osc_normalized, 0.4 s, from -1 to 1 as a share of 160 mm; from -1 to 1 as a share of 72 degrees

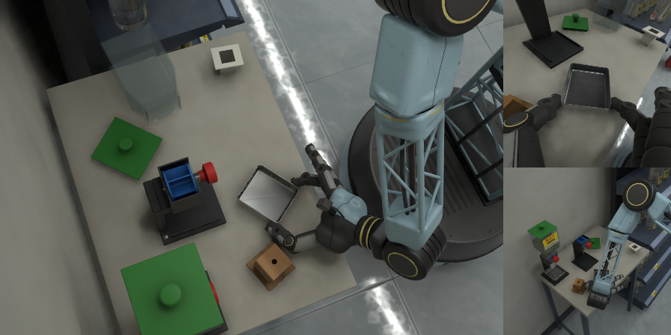R 673 37 23, 46 -64 -61, -78 -62 6, 83, tips 0 -56 176, 30 117 163, 0 50 178, -30 116 163. Camera 926 232 1075, -19 -27 -94, -92 39 8

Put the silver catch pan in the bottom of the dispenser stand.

[-0.001, 0.000, 0.102, 0.000, 0.000, 0.000, 0.10, 0.000, -0.087, 0.030, 0.000, -0.061, 0.041, 0.000, 0.126, 0.062, 0.000, -0.061, 0.040]
